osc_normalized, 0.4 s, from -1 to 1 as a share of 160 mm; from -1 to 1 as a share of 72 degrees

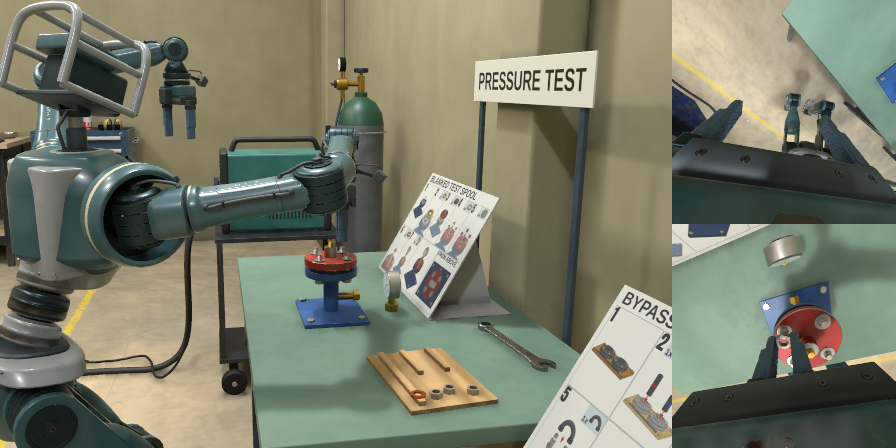R 524 -204 173, 1 1 -100, -55 -84 -1, 18. L 390 284 378, 0 0 -100, 0 -100 0, 110. Base. Camera -413 -1280 499, 64 74 -21, 76 -65 0

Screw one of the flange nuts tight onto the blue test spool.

[-0.002, -0.001, -0.065, 0.000, 0.000, 0.000, 0.83, 0.000, 0.000, 0.000, 0.000, 0.000, 0.000, -1.00, 0.000, 0.000, 0.000]
